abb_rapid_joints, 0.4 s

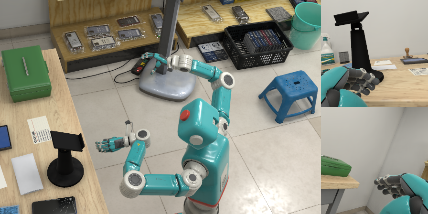R joints 151 76 -109 104 -99 39 -121, 443 -236 1002, 60 47 -64, 79 -28 54, 63, tips 10 -8 81, 14 70 82, 3 70 83, -8 70 80, -19 69 68. L joints 114 42 -91 124 21 -116 143, 441 154 917, 86 4 -51, -21 -88 -42, 38, tips 10 -7 82, 14 -55 83, 3 -55 82, -8 -55 81, -18 -56 72. Torso joints 153. Camera -65 1132 2433, 19 -63 -76, -90 -42 12
T_ROB_R: MoveAbsJ [150.7,76.2,-109.3,103.7,-99.1,39.0,-121.3], vmax, fine, tool0;
T_ROB_R: g_MoveTo 63.4;
T_ROB_R: Set_thumb [9.9,-7.8,81.3];
T_ROB_R: Set_index [13.8,69.8,81.9];
T_ROB_R: Set_middle [2.6,69.9,82.7];
T_ROB_R: Set_ring [-8.3,70.1,80.3];
T_ROB_R: Set_little [-18.6,68.7,67.6];
T_ROB_L: MoveAbsJ [114.0,42.4,-90.9,124.2,20.9,-116.4,142.7], vmax, fine, tool0;
T_ROB_L: g_MoveTo 38.0;
T_ROB_L: Set_thumb [9.8,-6.8,82.0];
T_ROB_L: Set_index [13.7,-54.5,82.6];
T_ROB_L: Set_middle [2.7,-54.9,82.3];
T_ROB_L: Set_ring [-8.3,-55.4,80.5];
T_ROB_L: Set_little [-18.2,-56.4,72.3];
Set_torso [152.7];

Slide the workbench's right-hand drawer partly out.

T_ROB_R: MoveAbsJ [151.0,76.0,-109.1,103.5,-98.8,39.3,-121.5], vmax, fine, tool0;
T_ROB_R: Set_thumb [9.8,-7.6,81.3];
T_ROB_R: Set_index [14.6,70.1,81.7];
T_ROB_L: MoveAbsJ [121.8,19.1,-122.5,113.5,25.3,-114.8,157.5], vmax, fine, tool0;
T_ROB_L: g_MoveTo 38.3;
T_ROB_L: Set_thumb [9.9,-6.5,82.0];
T_ROB_L: Set_index [13.7,-54.3,82.6];
T_ROB_L: Set_middle [2.7,-55.0,82.4];
T_ROB_L: Set_ring [-8.3,-55.3,80.5];
T_ROB_L: Set_little [-18.3,-56.3,72.0];
Set_torso [151.0];
